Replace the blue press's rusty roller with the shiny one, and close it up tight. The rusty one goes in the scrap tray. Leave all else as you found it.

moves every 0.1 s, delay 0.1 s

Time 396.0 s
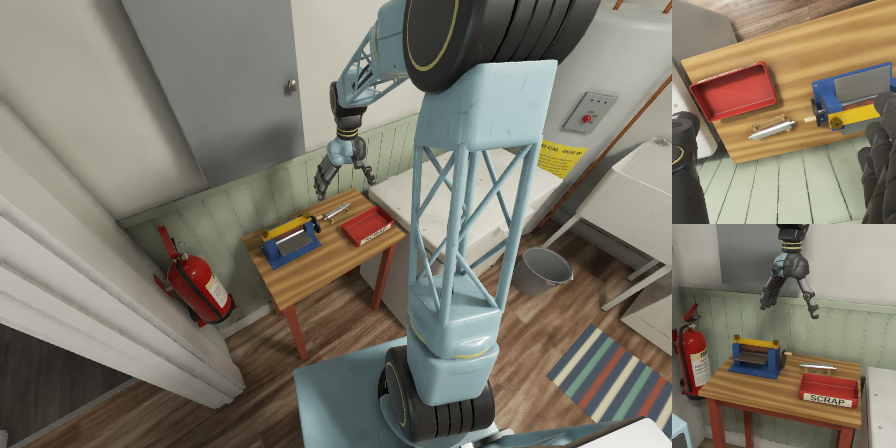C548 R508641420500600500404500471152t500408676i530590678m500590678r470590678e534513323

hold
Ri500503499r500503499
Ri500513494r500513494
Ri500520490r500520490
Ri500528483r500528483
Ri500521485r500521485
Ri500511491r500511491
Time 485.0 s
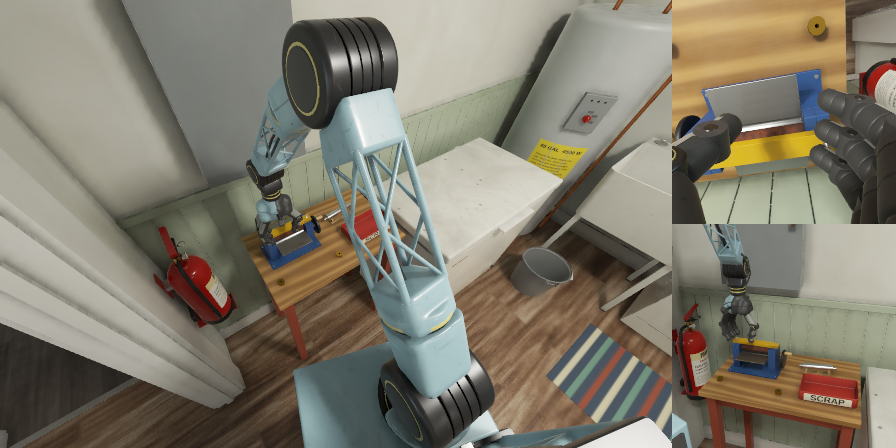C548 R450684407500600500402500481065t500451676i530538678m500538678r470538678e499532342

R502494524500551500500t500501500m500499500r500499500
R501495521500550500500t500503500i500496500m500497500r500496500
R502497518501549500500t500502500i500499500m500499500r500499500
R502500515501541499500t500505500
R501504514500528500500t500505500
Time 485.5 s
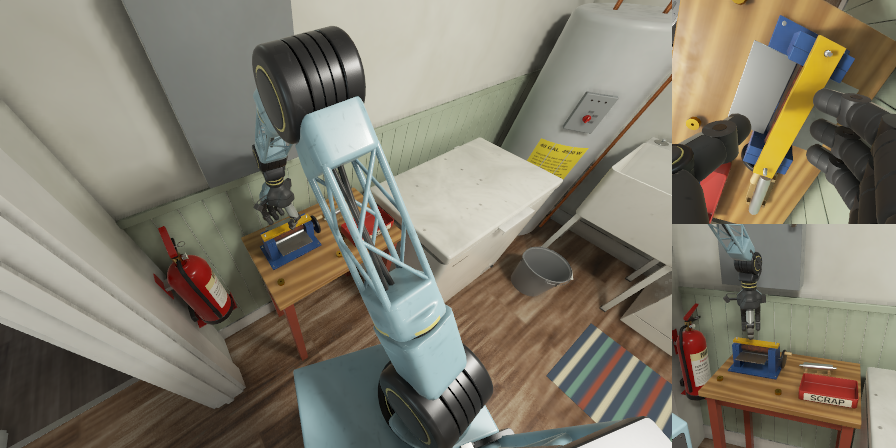C548 R451681419500600500428500569054t500458676i530534678m500535678r470535678e489536340

R501509511500516500500t500503500i500499500m500499500r500499500
R501513506t500506498i500497499m500497499r500496499
R500512502t500502500i500501500m500501500r500501500
R500506501r500501500
Rt500499501
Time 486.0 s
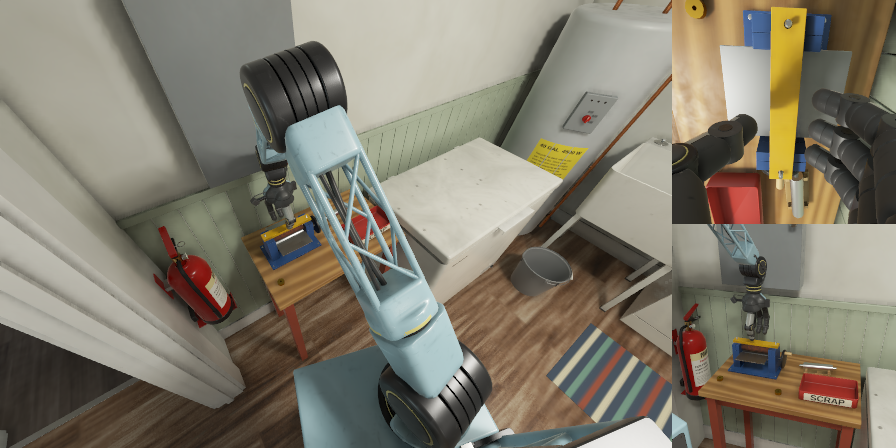C548 R451687423500600500443500582048t500463675i530534678m500534678r470534678e487540343

Ri500501500
hold
R500504500
R500511500
R500516500
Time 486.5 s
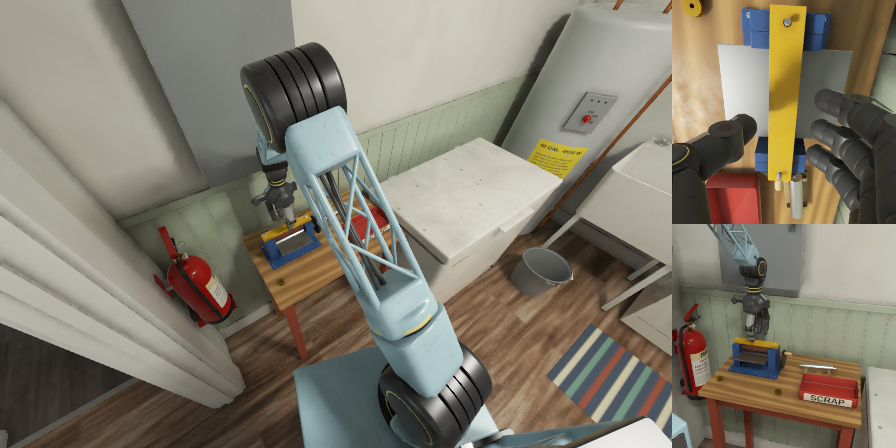C548 R451688423500600500443500582050t500462676i530535678m500535678r470535678e486541344

R501518501
R501516501
R500514500
R500509500
R500504500
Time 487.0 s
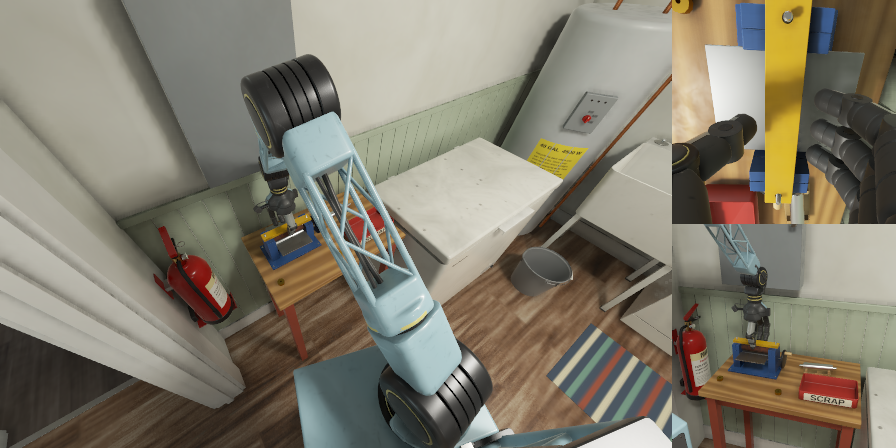C548 R451697423500600500443500582050t500462676i530535678m500535678r470535678e484545348

hold
hold
Rt500504500i500497500m500497500r500497500
Rt500505500i500495500m500496500r500496500
Rt500505500i500495500m500496500r500496500
Rt500505500i500495500m500496500r500496500
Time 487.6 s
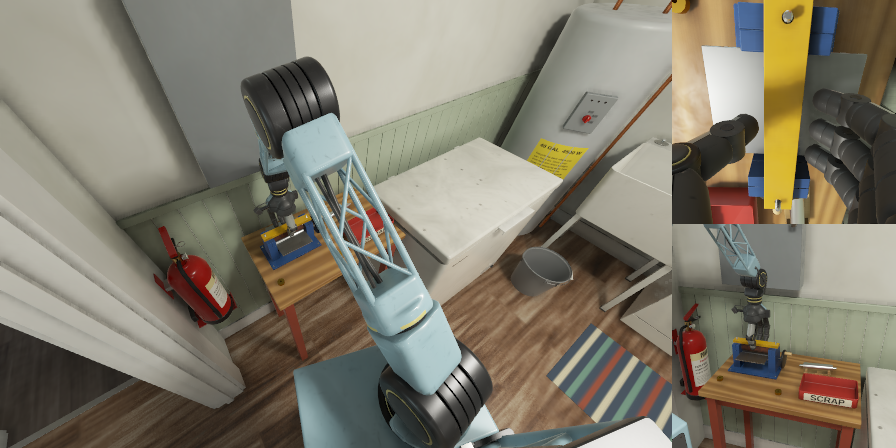C548 R451697423500600500443500582044t500465676i530532678m500533678r470532678e484545348

Rt500505500i500495500m500496500r500496500
Rt500505500i500495500m500496500r500496500
Rt500505500i500495500m500496500r500496500
Rt500501500i500495500m500496500r500496500
Rt500499500i500495500m500496500r500496500
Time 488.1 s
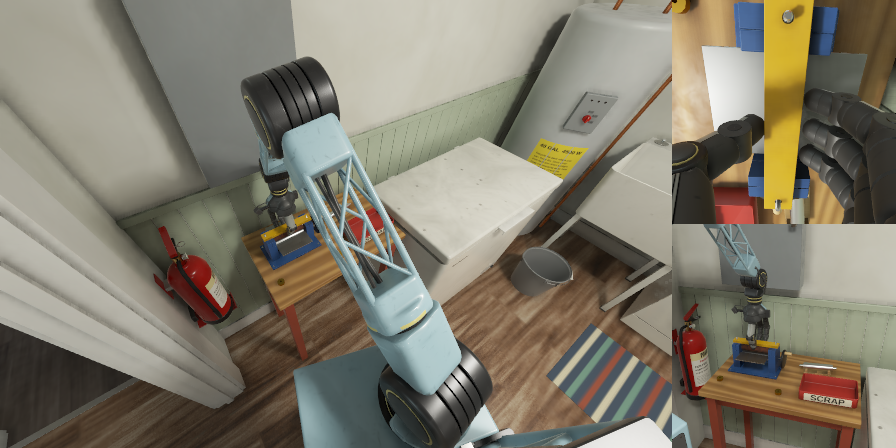C548 R451697423500600500443500582032t500471676i530525678m500527678r470526678e484545348

Ri500500499m500496500r500496500
Ri500501500m500496500r500496500
Rm500496500r500501500
Rt500501500m500501500r500501500
Rt500512497i500495499m500496499r500495499
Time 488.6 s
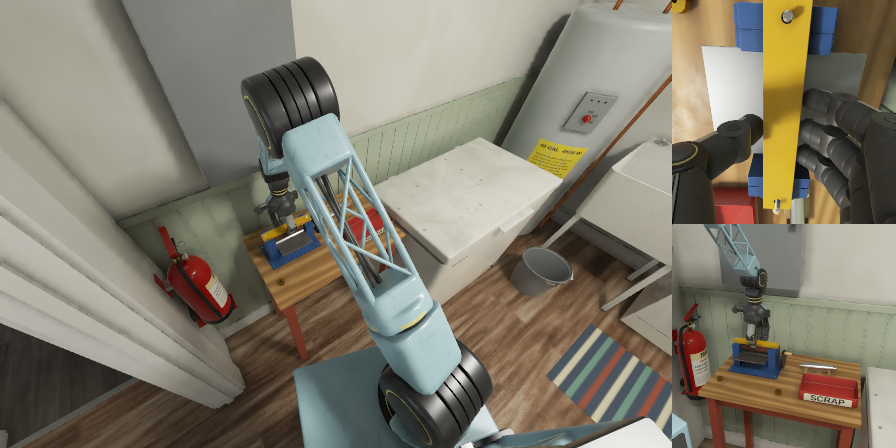C548 R451697423500600500443500582030t500469676i530525678m500523678r470524678e484545348

Rt500522492i500489496m500491496r500489496
Rt500529488i500485495m500485495r500485495
Rt500527489
Rm500485495r500485495
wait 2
R501493500
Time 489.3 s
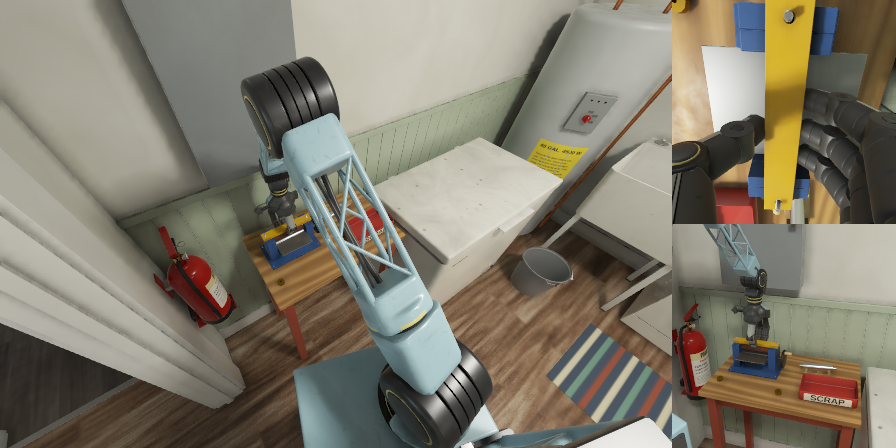C548 R451697423500600500443500582026t500473675i530523677m500522677r470522677e484545348

R501485499
R503477495
R508475489
R517487476
R524502465e509482483
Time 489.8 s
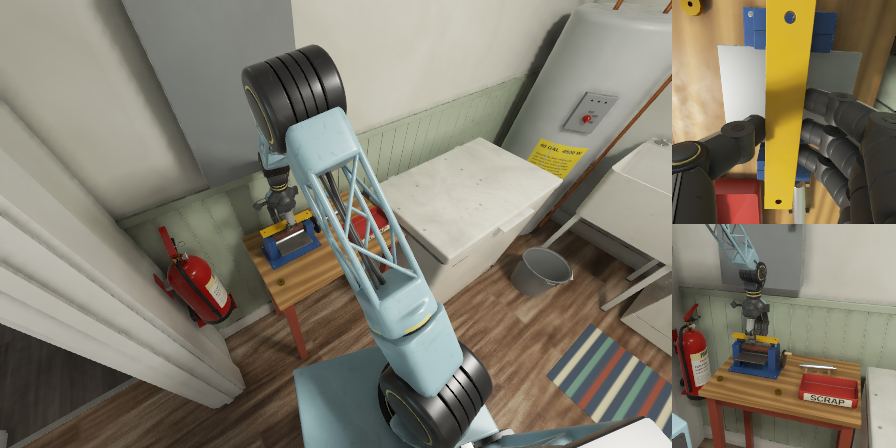C548 R454688420500600501443499582026t500474675i530523678m500523678r470523678e489537342

R527510460e508484484
R527511460
R527513461
R526518463
R522527468
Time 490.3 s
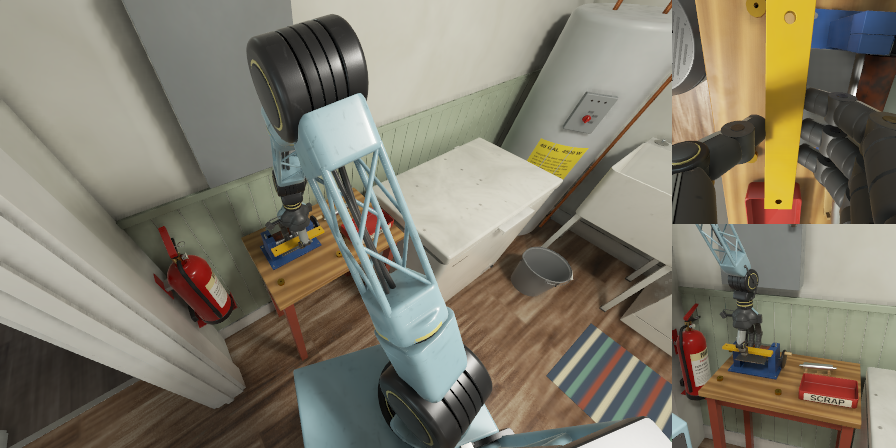C548 R468695398500600501443499582026t500474675i530523678m500523678r470523678e494530336

R519534474
R515537480
R510535486
R506530491
R504525495
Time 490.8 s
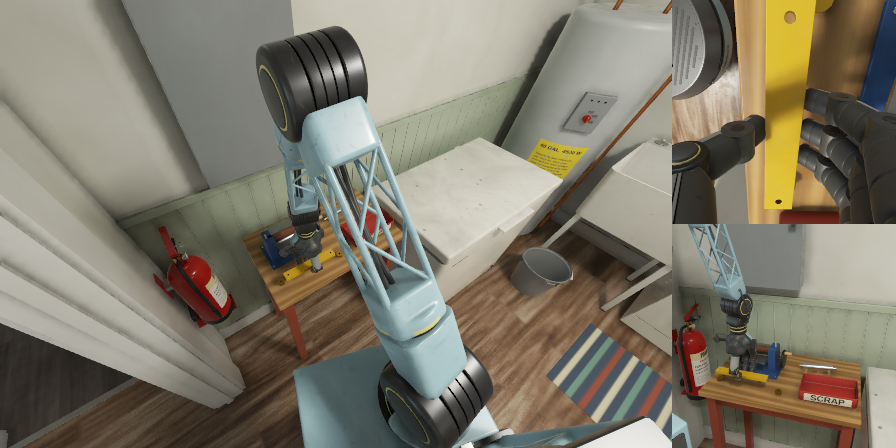C548 R477713387500600500443500582026t500474675i530523678m500523678r470523678e492538345

R502519498
R500514499
R500508500
hold
hold
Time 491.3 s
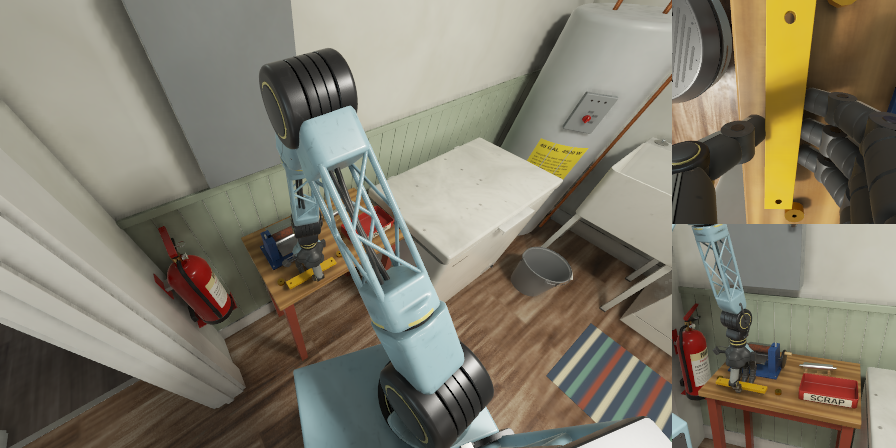C548 R477722386500600500443500582026t500474675i530523678m500523678r470523678e491543350

hold
hold
R500501500
R500503500
R500505500
R500505500
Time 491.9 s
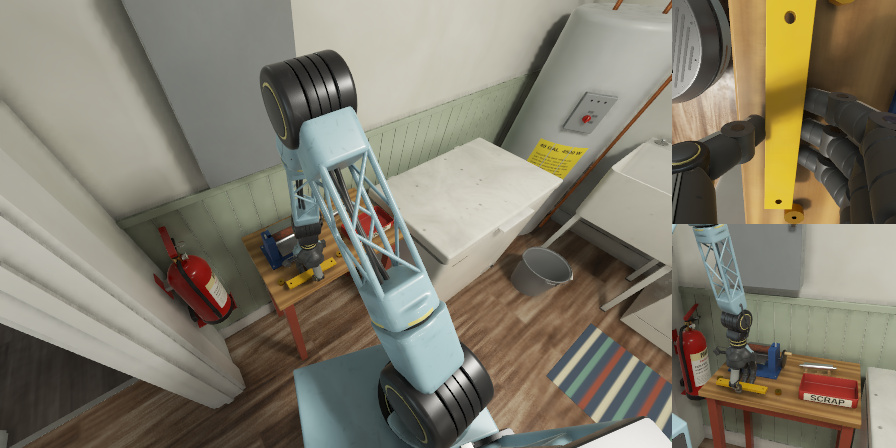C548 R477723386500600500443500582026t500474675i530523678m500523678r470523678e490544351

R500504500
R500499500
hold
hold
Ri500485495m500484494r500484494
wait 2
Rt500523491i500487496m500485495r500485495
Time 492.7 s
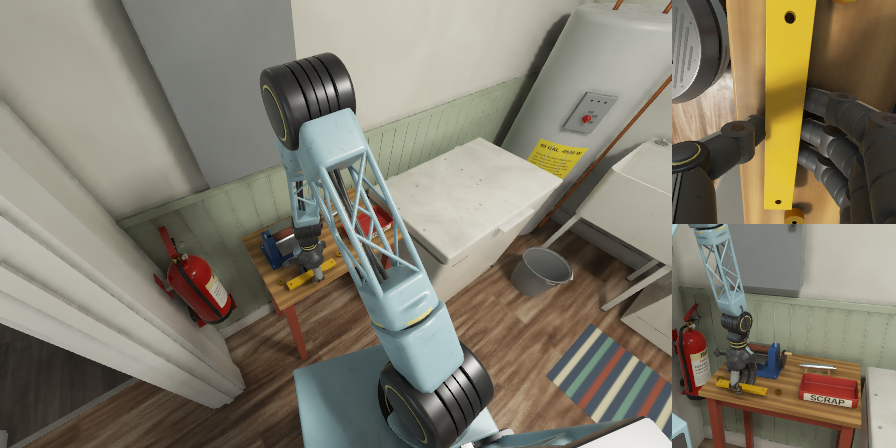C548 R477724386500600500443500582026t500474675i530523678m500523678r470522678e490544351

Rt500511497i500494498m500493498r500493498
Rt500499500i500500501m500500501r500500501
R501498500i500501500m500501500r500501500
R501492500
R500484500t500500499i500501499m500501499r500501499
R498470501t500499500i500502500m500502500r500502500
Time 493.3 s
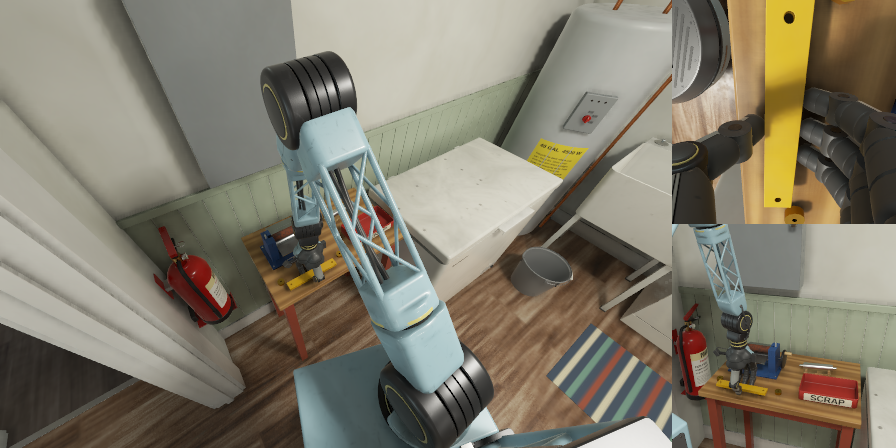C548 R477721386500600500443500582030t500471676i530525678m500524678r470524678e491541349

R496460505t500495500i500507500m500507500r500507500
R491455512t500491500i500510500m500510500r500510500
R486454521m500509500r500509500
R481457528t500495500i500505500
R478461532
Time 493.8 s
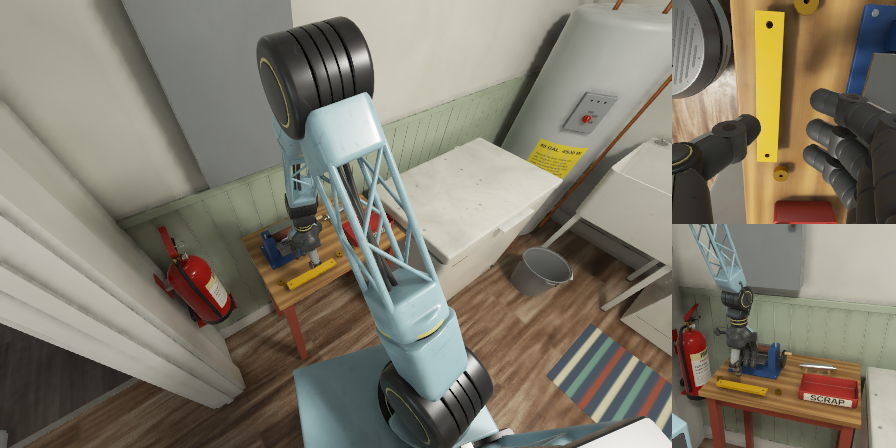C548 R472699393500600500443500582047t500464675i530534678m500534678r470534678e495530336

R475467536
R473473539
R472479542
R472487542
R476504535
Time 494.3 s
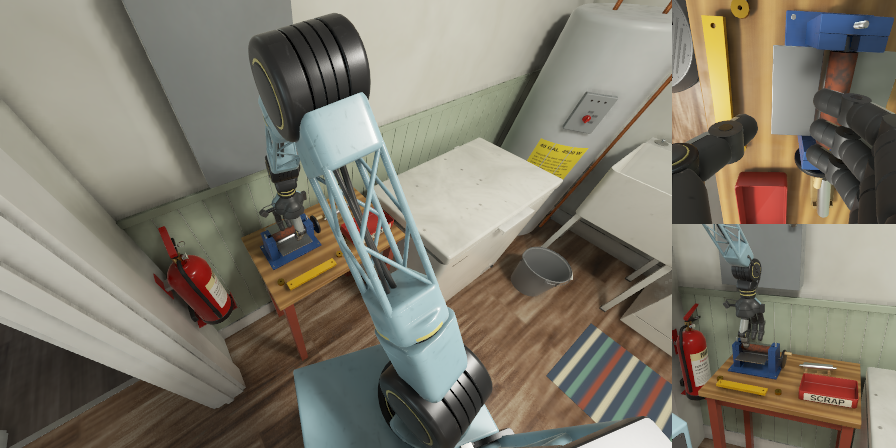C548 R458684414500600500443500582049t500463675i530535678m500535678r470535678e491534339

R482519526e483524519
R491523514
R497519504
R501510499
hold
